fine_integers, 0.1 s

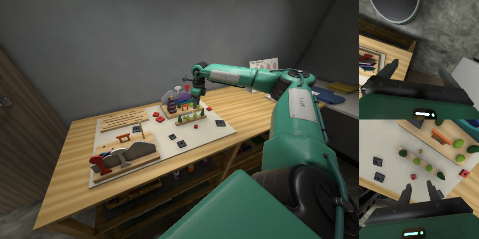R 589 -493 166, 0 1 -100, 50 -86 -1, 42. L 431 363 255, 0 0 -100, 0 100 0, 110. Base. Head -34 39. Camera 125 -49 566, 64 -44 -63, -57 -82 0
58902,-49300,16581,-30259,-8152,-40,4184,43149,36337,25511,-18,31396,-28,11000,0,0,0,-6011,6815

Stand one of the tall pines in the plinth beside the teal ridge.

60155,-53997,14672,-30646,-6838,-120,4184,43170,36339,25534,-19,31396,-39,11000,-6,5,-4,-6007,6813
